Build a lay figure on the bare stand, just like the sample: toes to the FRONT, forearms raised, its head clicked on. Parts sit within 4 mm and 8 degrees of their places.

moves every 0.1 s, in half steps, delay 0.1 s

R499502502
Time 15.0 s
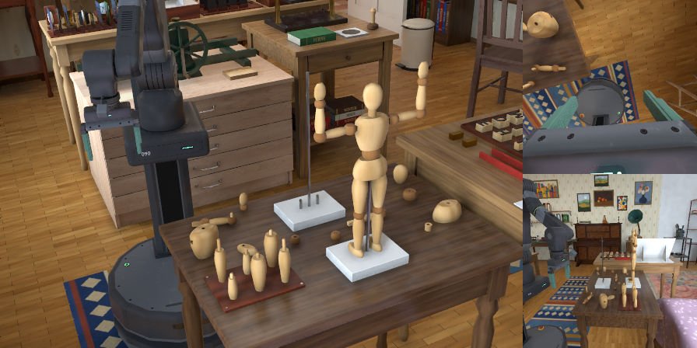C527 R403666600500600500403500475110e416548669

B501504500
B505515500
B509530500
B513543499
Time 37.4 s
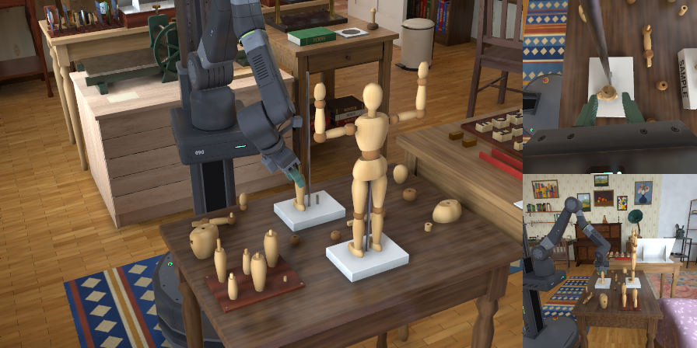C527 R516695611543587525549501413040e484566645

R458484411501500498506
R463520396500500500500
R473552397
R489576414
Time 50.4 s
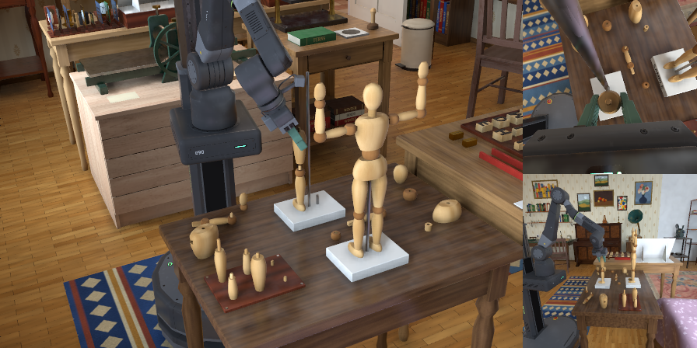C527 R520670614549586512524500403034e476550667

R499510502
R498510501
R498510501
R499512502
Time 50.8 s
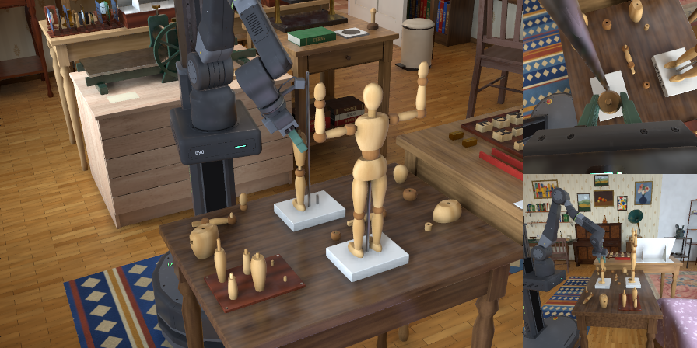C527 R521672614549586512524500403034e477551666

R499512502
R500510500
R500510500
R499510502
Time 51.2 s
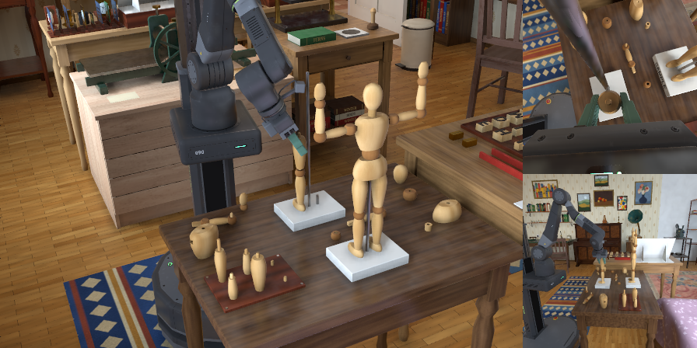C527 R521674614549586512525500403034e478552665

R498508501
R498504501
hold
hold
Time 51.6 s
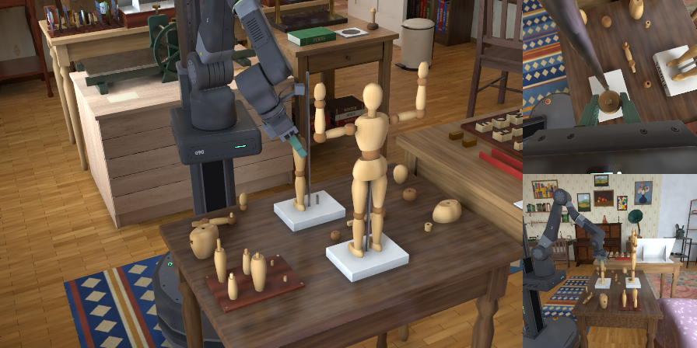C527 R520676614549586512524500403034e478552664

R499502502500498500514
hold
hold
hold
R496496501
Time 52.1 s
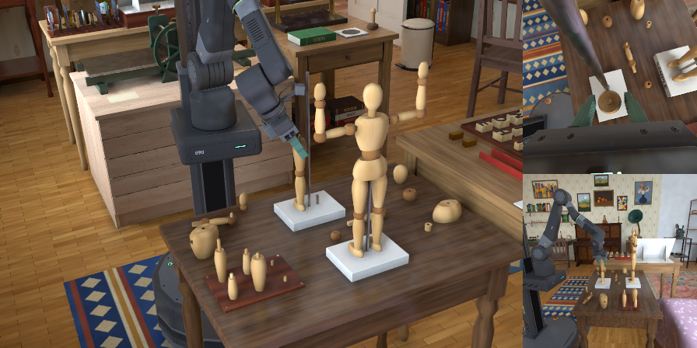C527 R520676614549586513525500403048e478553663

R488482499
R478464498
R468446501500498500500
R465436513500492500503
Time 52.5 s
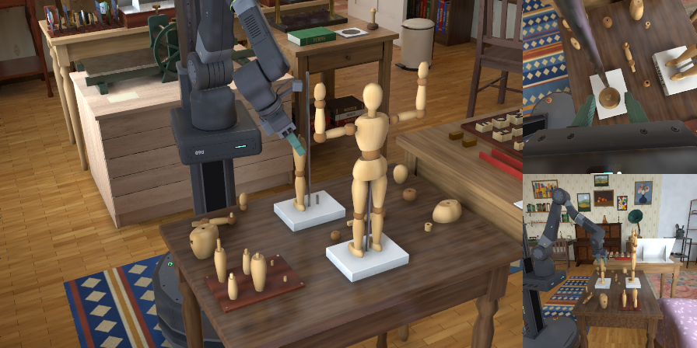C527 R518672613549586513525500403048e476551666

R474438540499482502500
R486450573499470504516
R502466602499456504500
R518484619499448504512
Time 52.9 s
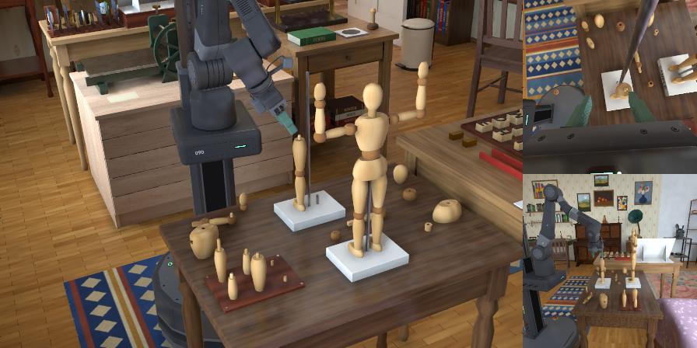C527 R513659621545587518538500407064e470545678

R532498621497444503500
R540510615497442503504
R552522602499440502500
R563532586499440502500
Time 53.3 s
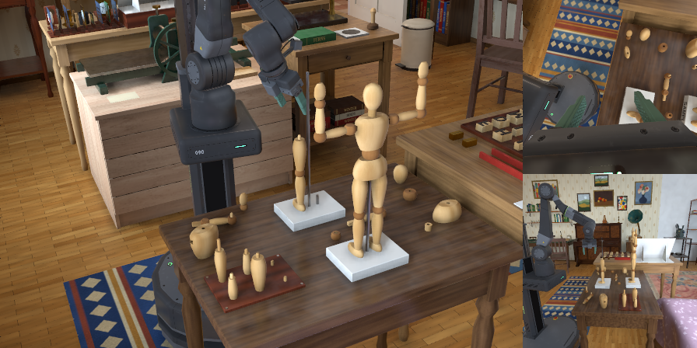C527 R519657647532589532571500430080e470543690

R576542569499440502500
R585550551498438499500
R591560532498438499500
R591568517500440500500
